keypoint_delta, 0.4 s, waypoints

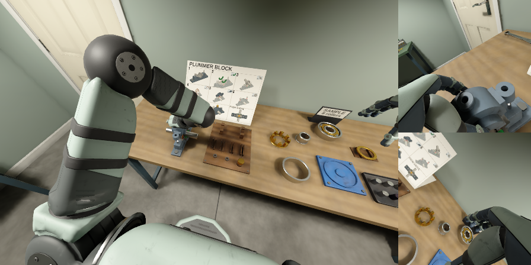R 441 254 218, 0 100 0, 25 0 97, 81, tips 13 -10 103, 18 89 104, 3 90 105, -11 90 102. L -90 474 423, 11 91 40, 96 0 -26, 63, tips 13 -3 105, 19 -78 105, 5 -78 105, -9 -36 46. Base. Head 14 52. Camera 597, 0 79 62, 100 0 0

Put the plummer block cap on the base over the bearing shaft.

R500500500 L500500499487499506516499498t504461492i499522499m500520497r500500500 B500500500
